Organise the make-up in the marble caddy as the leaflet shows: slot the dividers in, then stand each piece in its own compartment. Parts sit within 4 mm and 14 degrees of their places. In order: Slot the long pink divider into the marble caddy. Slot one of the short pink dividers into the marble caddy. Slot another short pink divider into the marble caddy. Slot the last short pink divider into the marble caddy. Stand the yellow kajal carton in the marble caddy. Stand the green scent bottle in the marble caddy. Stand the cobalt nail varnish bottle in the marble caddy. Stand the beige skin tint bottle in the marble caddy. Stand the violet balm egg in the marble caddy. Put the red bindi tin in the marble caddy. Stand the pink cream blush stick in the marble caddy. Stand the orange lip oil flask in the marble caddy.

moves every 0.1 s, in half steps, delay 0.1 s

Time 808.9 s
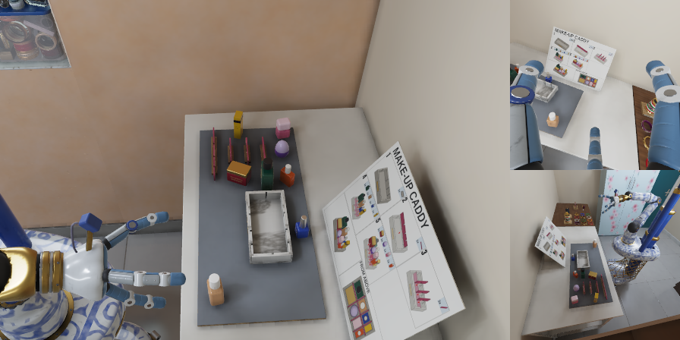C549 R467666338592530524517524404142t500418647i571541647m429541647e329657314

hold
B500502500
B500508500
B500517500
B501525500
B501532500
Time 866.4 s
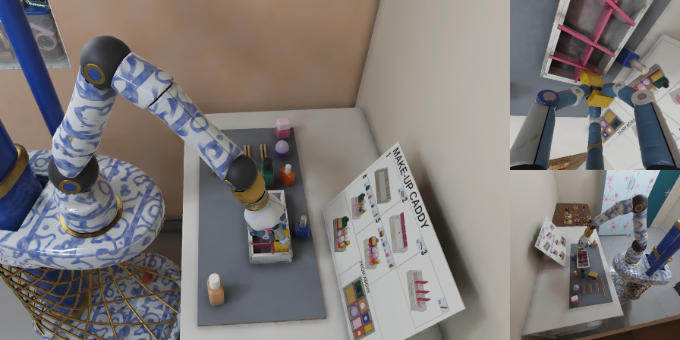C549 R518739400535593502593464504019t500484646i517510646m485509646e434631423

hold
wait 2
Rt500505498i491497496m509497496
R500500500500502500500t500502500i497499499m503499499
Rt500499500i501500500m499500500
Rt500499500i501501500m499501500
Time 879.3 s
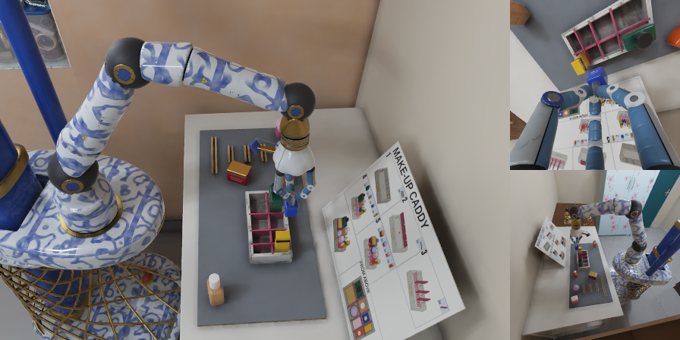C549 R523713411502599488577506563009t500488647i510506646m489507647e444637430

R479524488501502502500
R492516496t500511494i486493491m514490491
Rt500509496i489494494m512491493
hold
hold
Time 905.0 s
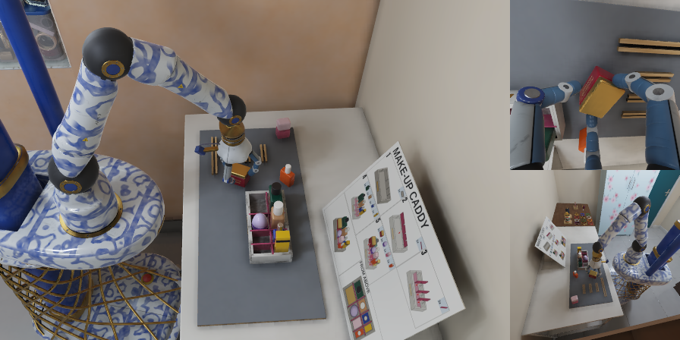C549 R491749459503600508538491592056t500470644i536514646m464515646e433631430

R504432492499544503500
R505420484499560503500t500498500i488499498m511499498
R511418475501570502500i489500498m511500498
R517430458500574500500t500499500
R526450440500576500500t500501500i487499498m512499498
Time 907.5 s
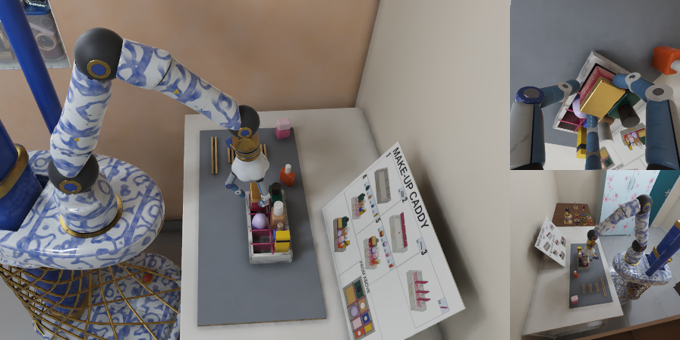C549 R503741434511599500599489508057t500468645i536515646m464515646e431630427

R500520500
R497522499
R498524501t500501500i487498497m513498497
R500522500
R500516500
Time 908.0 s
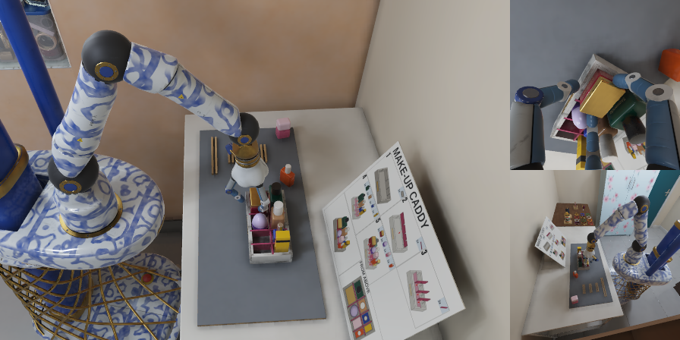C549 R503747434510599500599490508057t500468645i536515646m464515646e434631427

R500510500
Rt500499500i488499498m512499498
hold
Rm512499498
hold
Ri489498498m511497498
Rt500496501i493500499m507500499
Rt500490501i500504500m500504500
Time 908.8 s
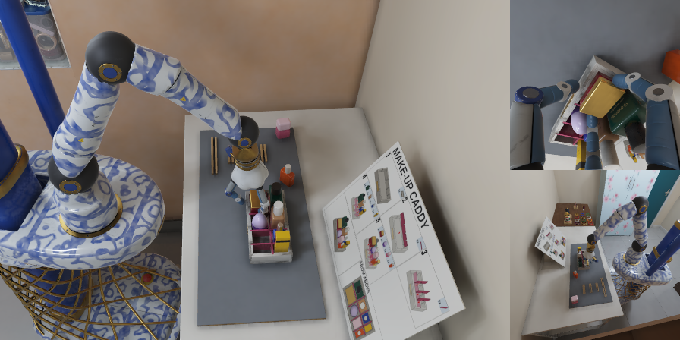C549 R503748434511599500599489508058t500467645i536515646m464515646e436632428

Rt500486502i506507501m495507501
Ri506508501m495507501
Ri505508501m496507501
R500494500i502504500m498504500
R500476500i500501500m500501500
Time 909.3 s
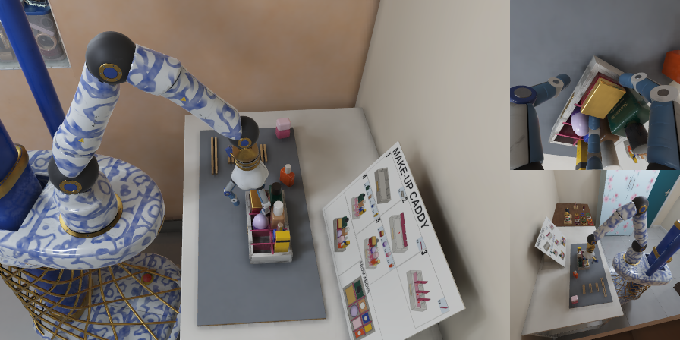C549 R503749434511599500599489508078t500453647i541523647m459523647e436632428

R500456500
R500432500
R502418506501500496500
R510424541503498484500
R521440580508496468500
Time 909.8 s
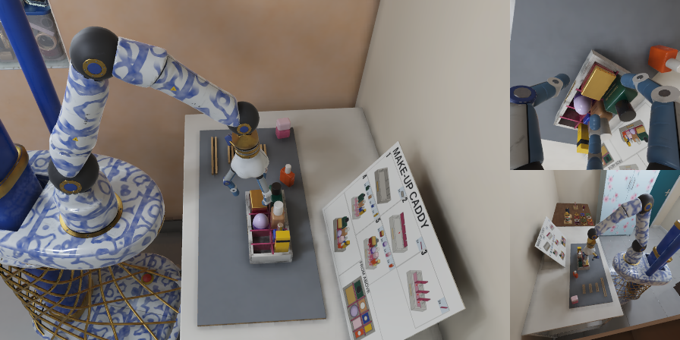C549 R503736435512599500599488508079t500453647i541524647m459524647e428629427

R529466609515492452500
R529488617522492446500
R531500622524490454500
R532504624521490469500
R535504626510490492500
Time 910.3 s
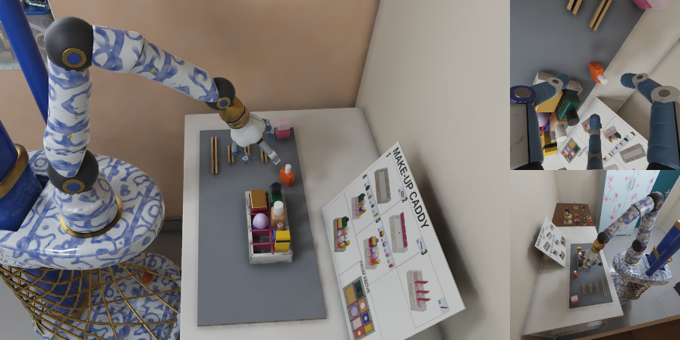C549 R511727461546587515587452509079t500453647i541524647m459524647e419626430

R537504627499492511500
R539506626488494521500
R537510621480496522500
R532514605480496515500
R525520585486498507500
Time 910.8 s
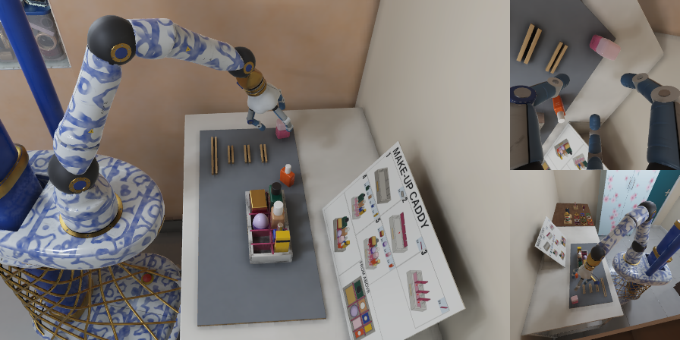C549 R520729493538591514590460516079t500453647i541524647m459524647e435635445

R518524557
R510526535497500499500
R505518515
hold
hold
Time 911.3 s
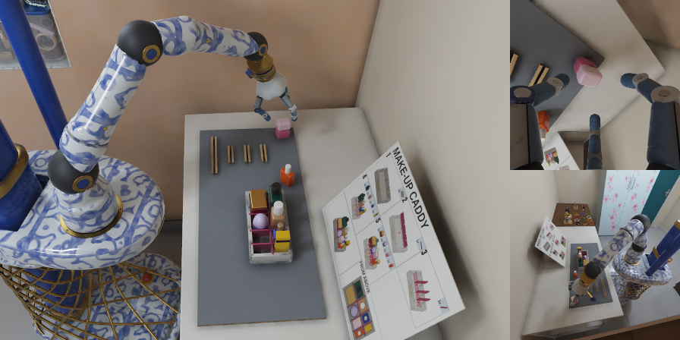C549 R524735507535594507591465520079t500453647i541524647m459524647e442644457

R499498498
hold
hold
hold
R499500498
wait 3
R500516500500494500500t500506500i495497500m505497500
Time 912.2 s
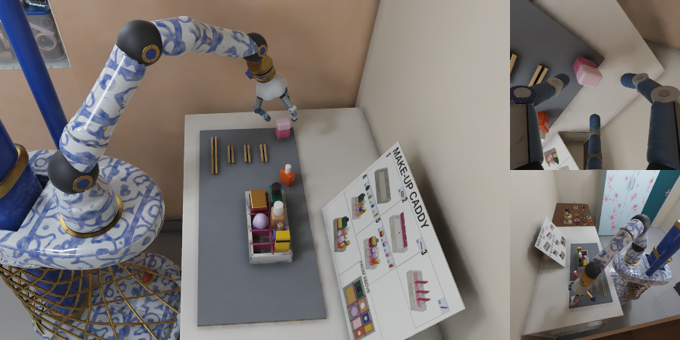C549 R524735506535593507591464519079t500453647i541524647m459524647e442644457

R503536501500490500500t500511500i490494500m510494500
R503548501500492500500t500512500i490494500m510494500
R501548502t500511500i490494500m510494500
R499538503t500505499i494497499m506497499
R498528501t500502500i498499500m502499500
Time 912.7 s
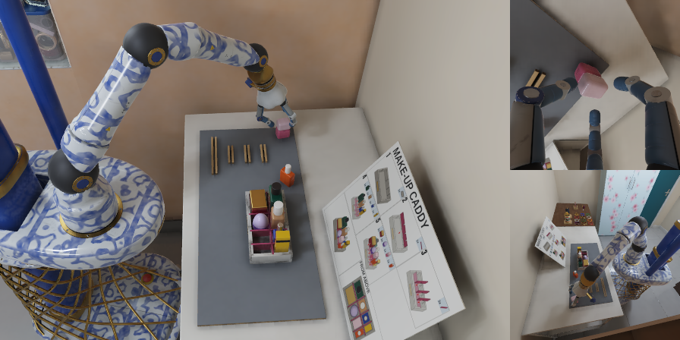C549 R524743507535593509590464524055t500465647i531518647m469518647e445646458

R500514500t500502499i497498499m503499499
Rt500507499i492495498m508496498
Rt500502499i497498499m503499499
Rt500499501i501501501m499500501
Rt500500501i500500501m500500501
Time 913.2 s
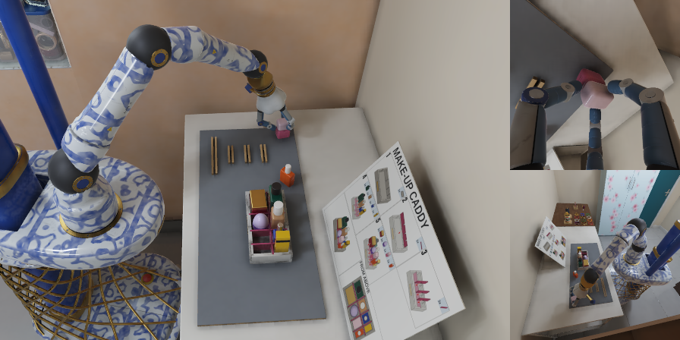C549 R524747507535593509590464524040t500472646i524514646m476514645e446648459

Rt500503501i497498501m502498501
Rt500505500m504498500
Rt500505500i496497500m504497500
Rt500505500i495497500m504497500
Rt500502500i499500500m501500500
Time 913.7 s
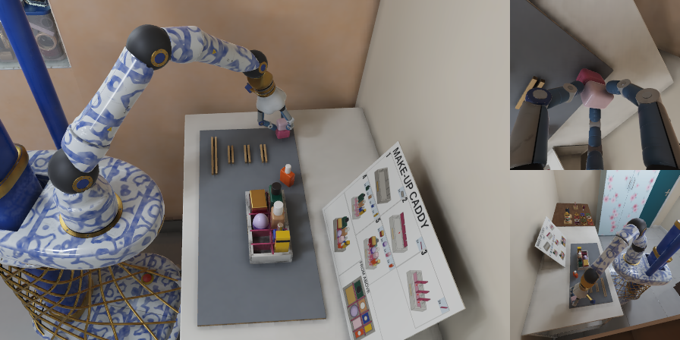C549 R524747507535593509590464524036t500474647i523513647m477513647e446648459

Rt500503499i495498498m504498498
R500498500t500506497i491495496m509495496
R499494498t500509496i488493494m512493494
R499484496m511494495
R499474490
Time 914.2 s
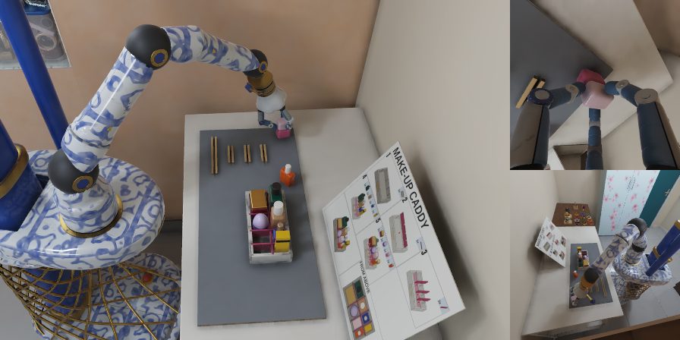C549 R524746506535593509590464524032t500477646i521512646m479512646e446648459

R495458474t500507497
R491448455501502502500
R486442429501504502500m511495496
R485442408501506502500
R482446392499506503500
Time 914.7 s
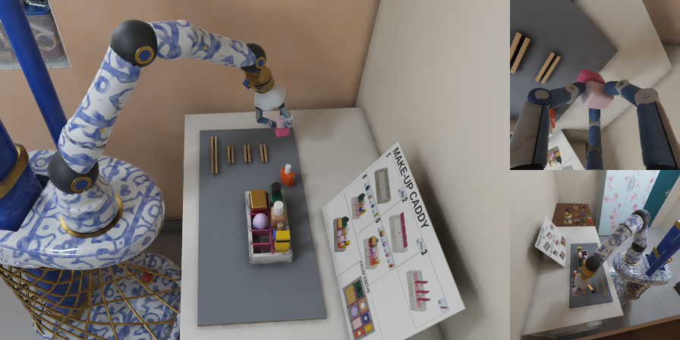C549 R522734495535593509591464522032t500476646i521511646m479512646e441640451

R479452384499506503500
R478456381499506503500
R479460378499508503500
R479464378498508505500
R479468376498508505500
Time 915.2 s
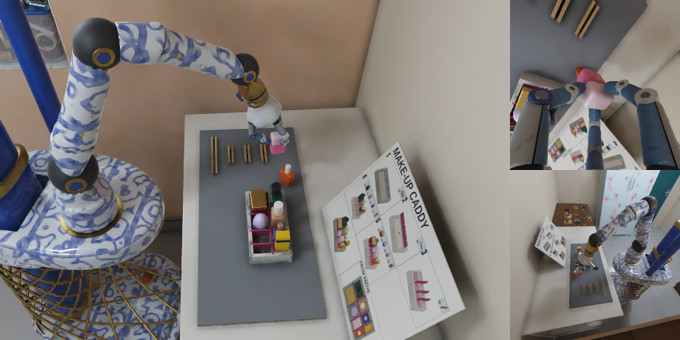C549 R517723465534594507592465517032t500476646i521511646m479512646e429630435

R479470376499508504500
R476472375499508503500
R478474374499508503500
R479478376499508503500
R478488379497506503500
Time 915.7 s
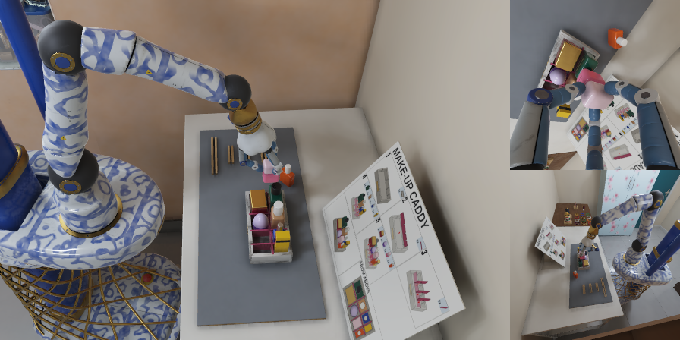C549 R511716433532595505594467511032t500476646i521511646m479512646e417625425

R479496384497506503500
R482510403
R487524426
R493530456498502501500
R497528478
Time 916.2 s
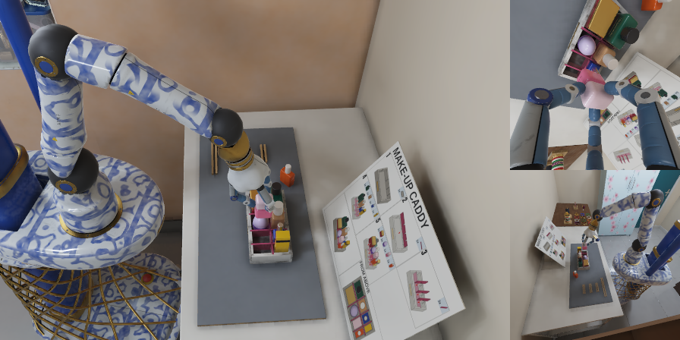C549 R507718409531595504595469508032t500476646i521511646m479512646e415625421

R497518492
Ri489496496m511496496
hold
hold
hold
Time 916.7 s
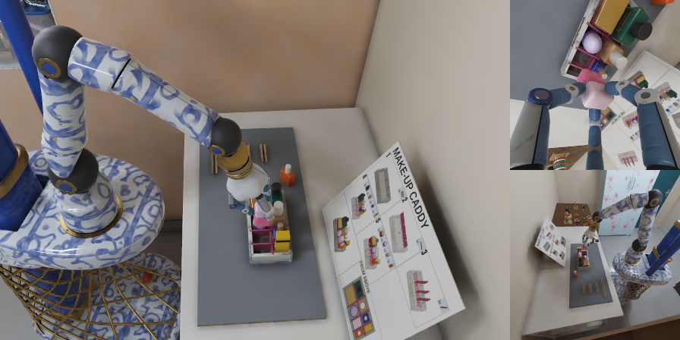C549 R507721407531595503595469508032t500477646i521512646m479512646e416625421

R499506503501500496500
R498516505500500494500
R496534506
R499546503499500498500
R500554500
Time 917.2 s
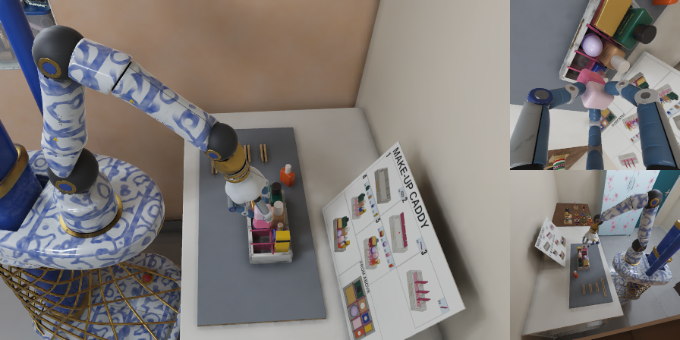C549 R506726408534594503594466508032t500477646i521512646m479512646e416625421

R500550500
R498542501
R497530499
R499524498
R500522500
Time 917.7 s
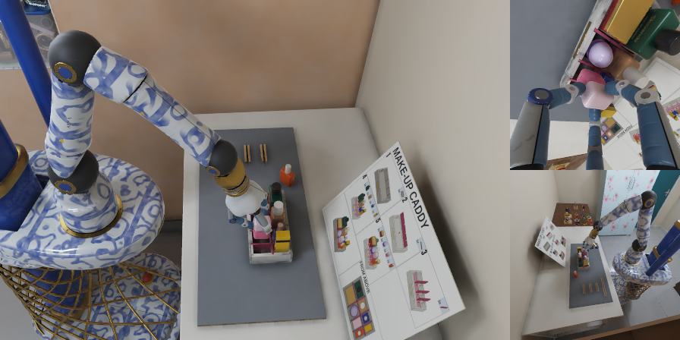C549 R506737408534594503594466507032t500477646i521512646m479512646e423627420

R500526500
R498528501
R500526500
R500522500
R500514500
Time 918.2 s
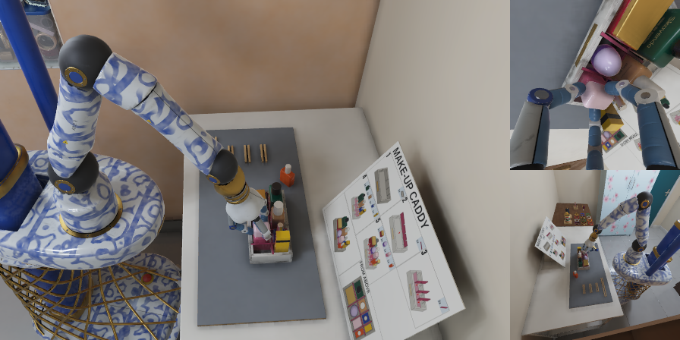C549 R506744408534594503594466507032t500477646i521512646m479512646e427628419

R500510500
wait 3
Rt500505498i491496497m509497497
Rt500502499i497499499m503499499
Rt500499500i501500500m499500500
Rt500499500i501501500m499501500
R500500500t500498500i501501500m499501500
R500496500t500497500i502501500m498501500
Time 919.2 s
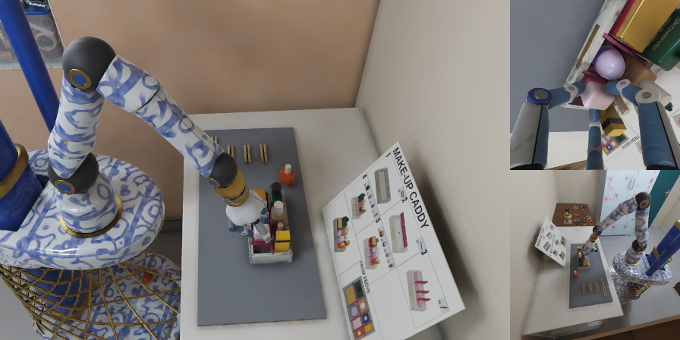C549 R506745408534594503594466507035t500476646i522513647m477513646e429629418

R500480500t500495500i505503500m496503500
R500458500t500495500m496503500
R500434500m497502500
R503422508498498501500t500498501
R515424537491488499500
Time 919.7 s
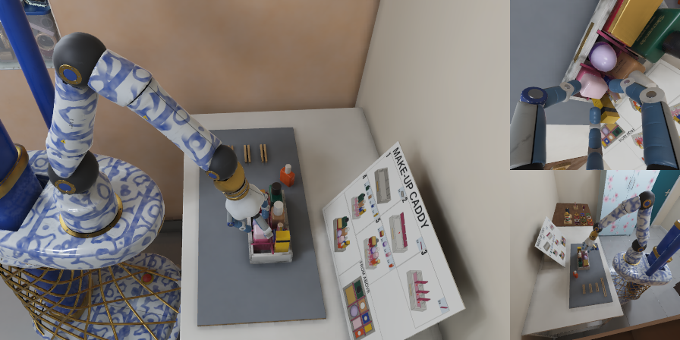C549 R506737408534594503594466508046t500470646i527515647m473516646e423627420

R529436573484478495500
R539462601483470489500
R543486612486464484500
R546500617485460494500
R546506617484460510500
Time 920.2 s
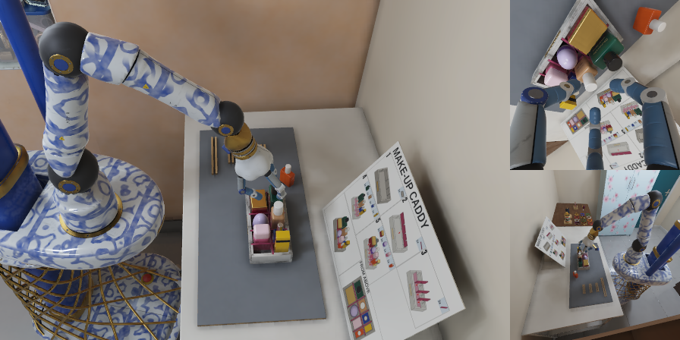C549 R514724427541591499587462530047t500469647i527516647m472516646e418626425

R549514612479462532500e595538550
R544520605474468547500
R537532591472476548500t500499500
R530540570477482537500
R519542542485486524500
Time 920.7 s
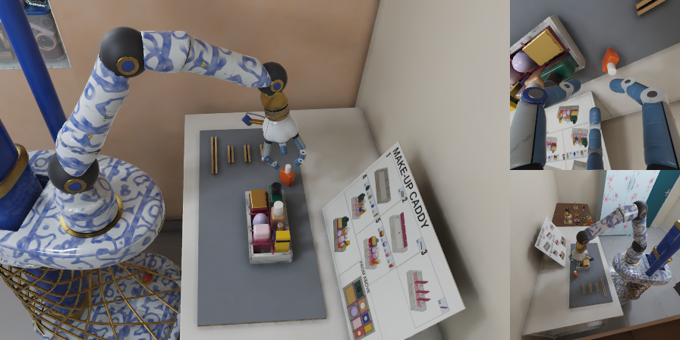C549 R524729454515598490579495561047t500469647i528516647m472516646e442637438

R509536520492492513500
R502522506498496505500
hold
hold
hold
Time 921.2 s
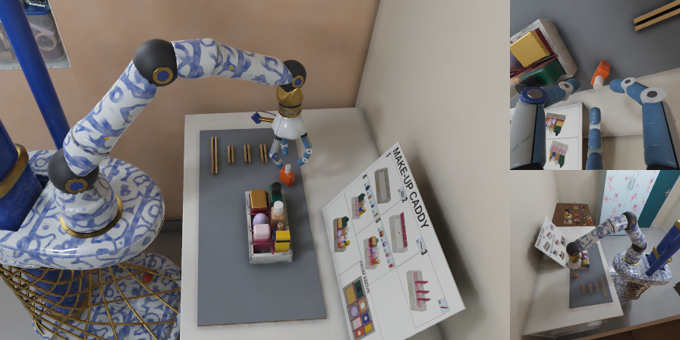C549 R526736460503598483574509566048t500468647i528516647m472516646e453647444

R501512502500488500500t500506500i495497500m504497500
R501524502500478500500t500511500i491495500m509495500
R501530502500482500500t500503499i496498499m503498499
R500528500501492497500t500507498i491495497m508495498
R500524500t500503500i497498500m503499500
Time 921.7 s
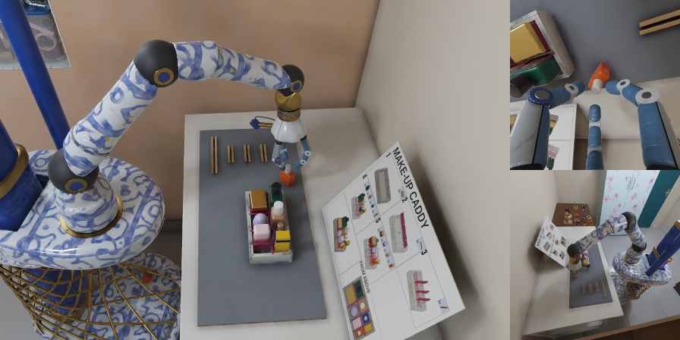C549 R526740460505598483567509573034t500476647i522512647m478513646e453647443

R498516501500498500500m502499501
R500508500t500499501i501501501
Rt500504498i495497498m505497498
Rt500501500i499500500m501499500
Rt500504498i495497498m504497498
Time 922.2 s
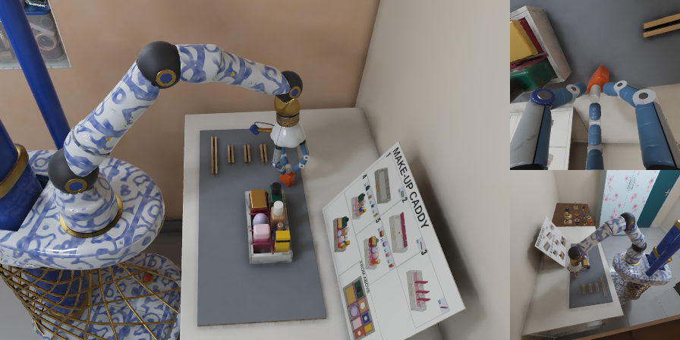C549 R527744460506598484566509575026t500479646i518510646m481511646e454648444

Rt500500501i501500501m499500501
Rt500503501i498499501m502499501
R500500500500502500500
Rt500504501i497498501m503498501
Rt500505500i496498500m504498500
Rt500506500i496497500m505497500
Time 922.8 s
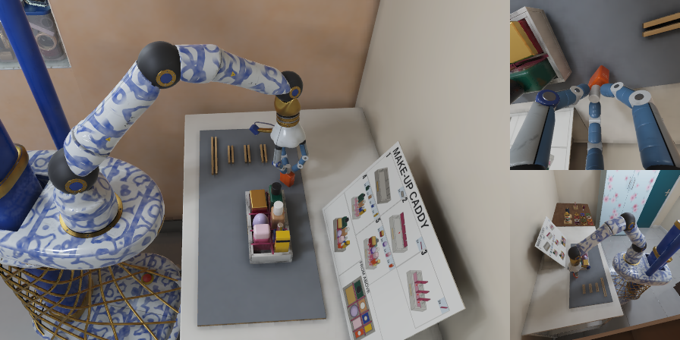C549 R527744460506598484567509574018t500484647i515508647m484509647e454648444

Rt500506500i495497500m505497500
Rt500503498i497498498m504498498
Rt500506496i492496495m508496495
R500498500t500509494i489493492m512493492
R500494500500498500500
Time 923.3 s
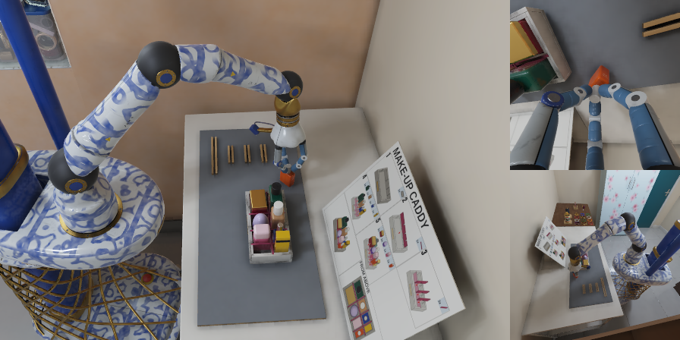C549 R527744460506598484567508574012t500487647i512507647m487508647e454648444

R500484500500496500500t500508496i489494494m510494494
R499472498500494500500
R497450491503490501500
R494430481503484501500
R487414462501478502500
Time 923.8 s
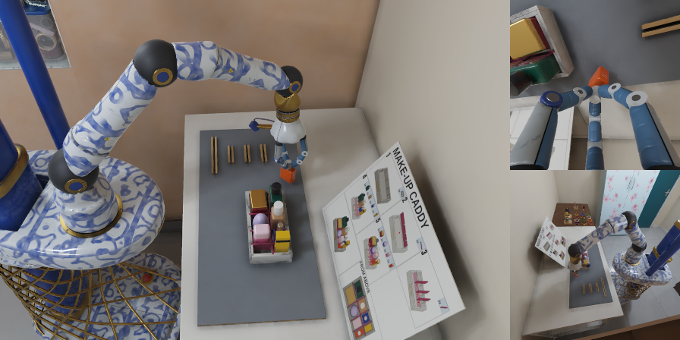C549 R526738460506599485563508577011t500487646i512507646m488507646e452646442

R481408445501470504500
R475414422501464504500
R471426402501460504500
R467440391501456504500
R465452385501456504500
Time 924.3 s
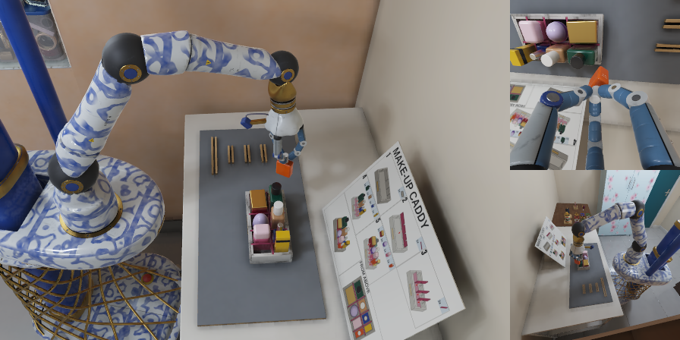C549 R521716443508599488539507592011t500487646i512507646m488507646e440635431

R464464381501456504500
R463474379501458504500
R464488381501462502500
R464504390500466500500
R472526412500472500500
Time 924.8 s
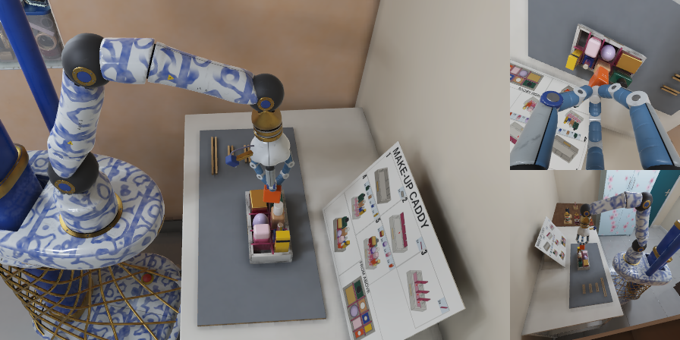C549 R512708411510599495499505600011t500487646i512507646m488507646e425628418

R481542439501480502500
R491542467499488503500
R495534485498492501500
R499520496
hold
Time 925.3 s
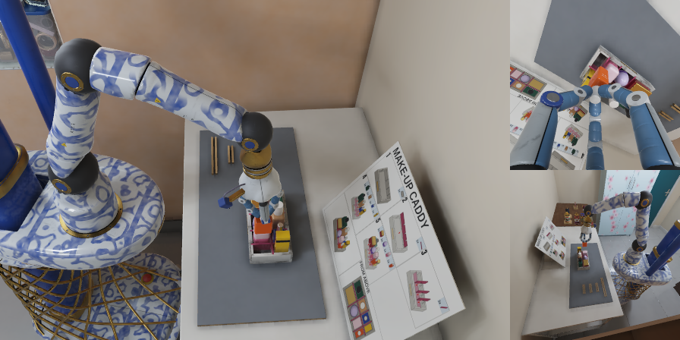C549 R508717399510599497485505599011t500487646i512507646m488507646e426628416

hold
hold
R500506500499506498500
R499516498499510496500
R499532498
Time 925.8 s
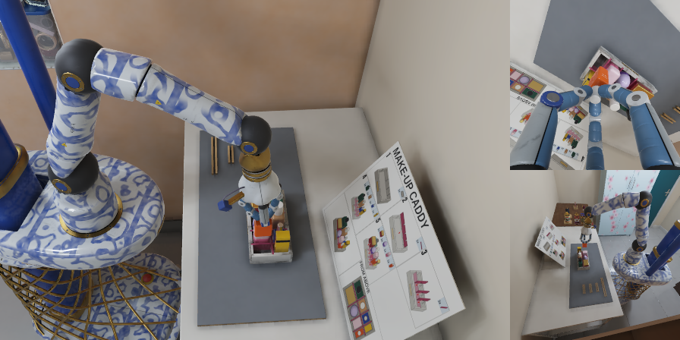C549 R508719399511599496487505599011t500487646i512507646m488507646e426628416

R500544500
R502550499
R500550500
R500542500
R498532501
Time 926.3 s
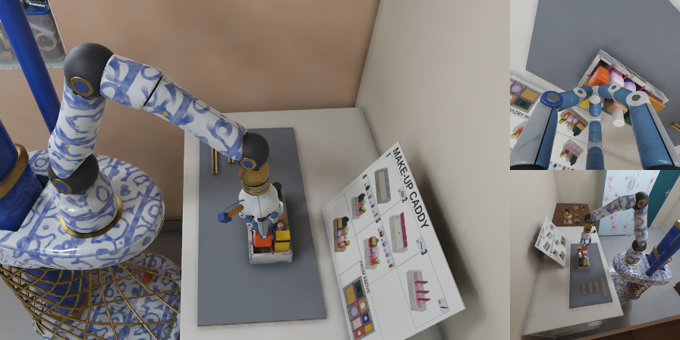C549 R508730399512599495489506599011t500487646i512507646m488507646e430630415

R498524501
R500520500
R500524500
R500528500
R500526500
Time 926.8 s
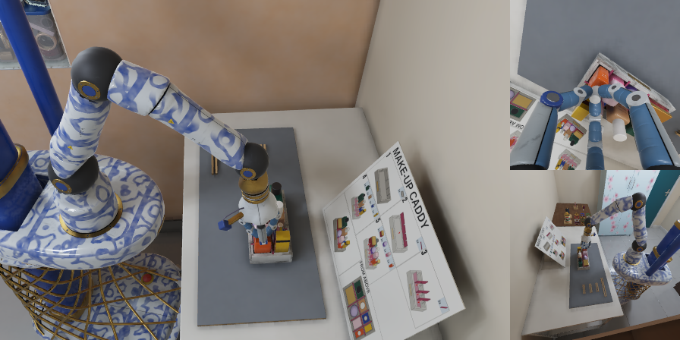C549 R508737399512599495489506599011t500487646i512507646m488507646e433631414

R500522500
R500516500
R500510500
hold
hold
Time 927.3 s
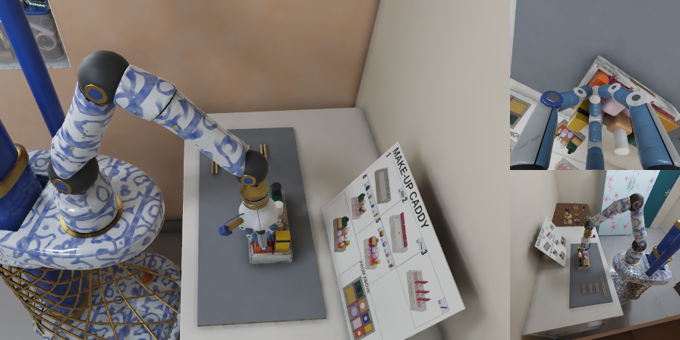C549 R508742399512599495489506599011t500487646i512507646m488507646e436633413

hold
R500500500t500504498i494497497m505496497
Rt500501500i499500500m501500500
Rt500499500i501500500m499500500
Rt500498500i502501500m499501500
Rt500498500m498501500
R499496498t500497500i502501500m498501500
R499480498i502501500m498502500
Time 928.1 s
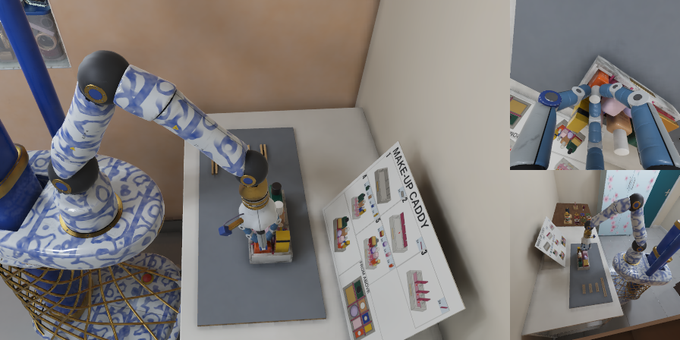C549 R508742399512599495489506599016t500485647i514508646m486508646e436633413

R500460500t500497500i502501500m499501500
R498438501499500498500
R498420501501500496500i501501500
R495402504499500485500
R489392512495500474500
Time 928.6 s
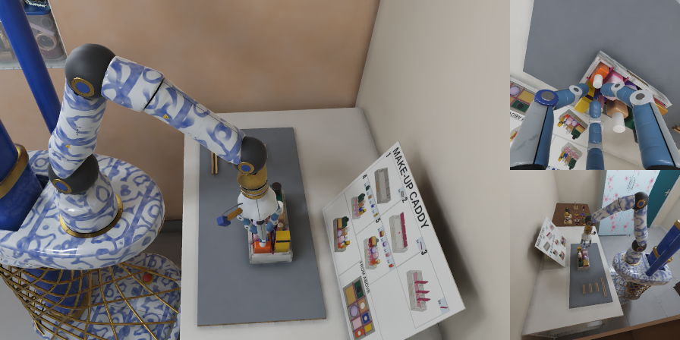C549 R508730399514599495489506599021t500481647i516509646m484510647e429630415

R476394527493500467500
R466408541495500466500
R459444552496500470500
R456478557497500478500
R464496548497498486500
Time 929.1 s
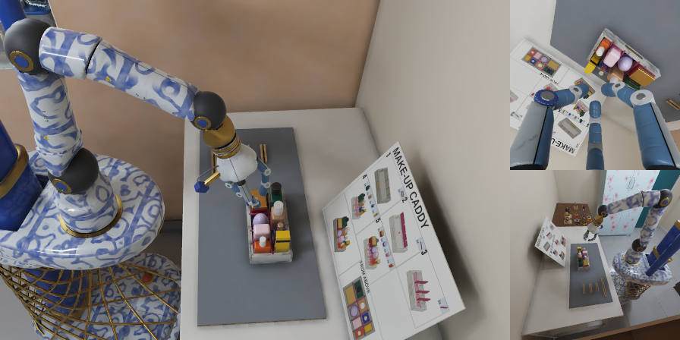C549 R502706407540591491492513599021t500481647i516509646m484510647e401623424

R474500534499498492500
R485502518501500496500
hold
R500500500
hold
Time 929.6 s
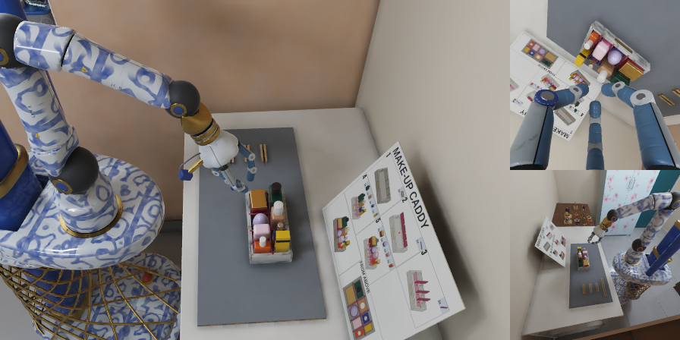C549 R496706414547588490493515599021t500481647i516509646m484510647e390624427

Rt500497500i502501500m497501500
Rt500492500i507504500m493504500
Rt500487500i512507500m488507500
Rt500484500i515509500m485508500
Rt500482500i516509500m484509500
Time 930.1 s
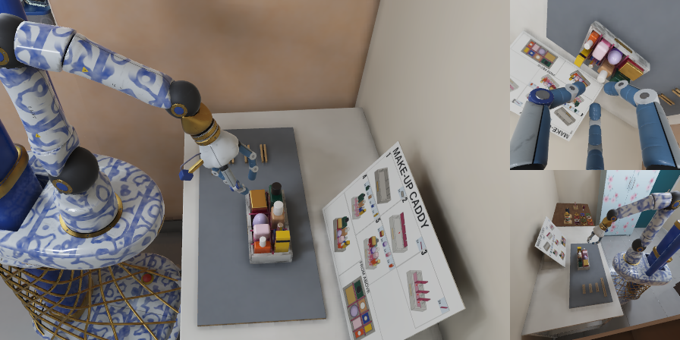C549 R496706414547588490493515599035t500474647i522513646m478513647e391624427

Rt500482500i516509500m484509500
Rt500485500i514508500m486508500
hold
hold
hold
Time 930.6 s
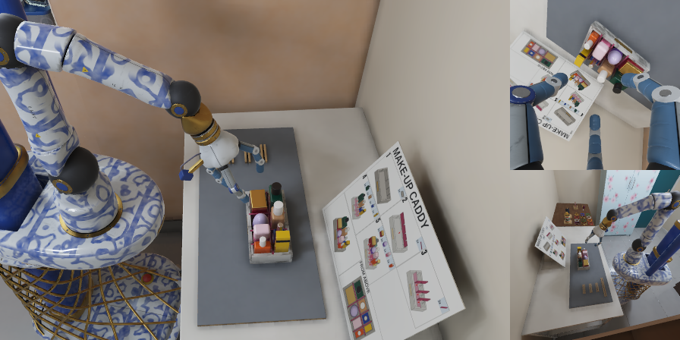C549 R496706414547588490493515599084t500449647i543525647m457525647e391624427

Rm499501500
hold
hold
hold
hold
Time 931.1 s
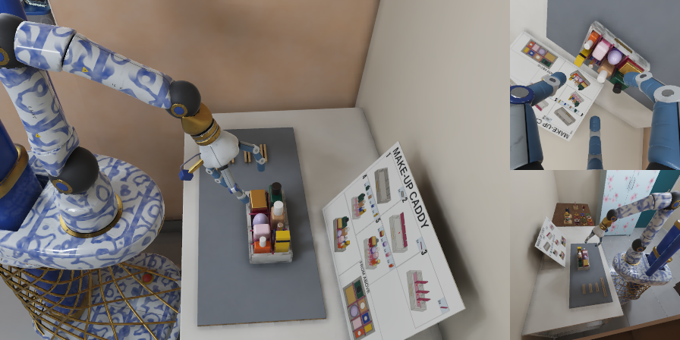C549 R496706414547588490493515599088t500448647i545526647m455526647e391624427

hold
hold
hold
hold
hold
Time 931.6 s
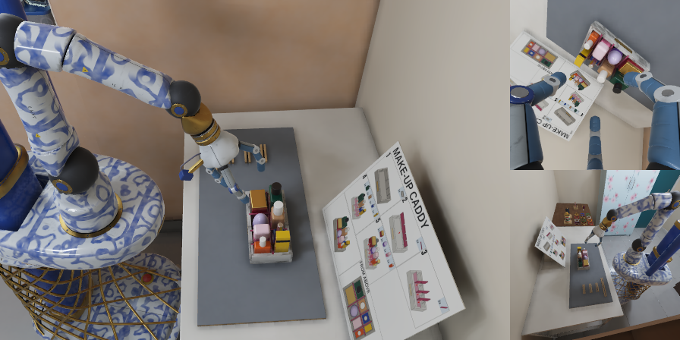C549 R496706414547588490493515599088t500448647i545526647m455526647e391624427

done
